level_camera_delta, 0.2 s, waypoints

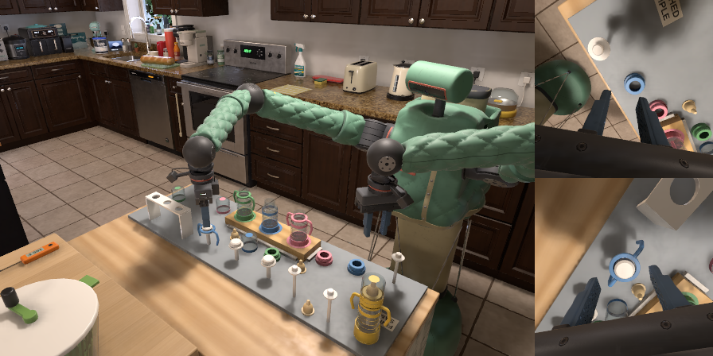R -191 608 960, 0 100 0, -18 0 98, 65. L 272 568 819, -1 100 1, -98 0 -18, 34. Base. Camera 721, -1 45 89, 100 1 0

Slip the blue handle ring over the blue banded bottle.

R500500500500500500500 L537506473500500500499 B500500500
